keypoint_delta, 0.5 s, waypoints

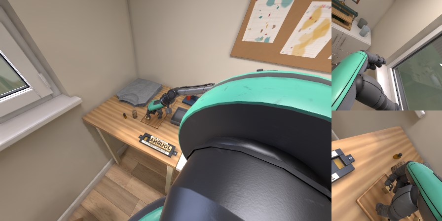R -54 528 503, -1 100 10, -99 -2 11, 25, tips 15 19 124, 15 75 126, 6 43 74, -9 40 66, -21 39 59. L -533 -18 -235, -89 24 38, 36 -14 92, 96, tips 15 12 123, 21 -106 124, 4 -106 125, -13 -107 122, -28 -104 102. Base. Head -52 42. Camera 608, 2 68 73, 100 -3 0

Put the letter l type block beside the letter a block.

R518502608457499429489498500t500500500m500500500r500500500l500500500 L500500500 B500500500
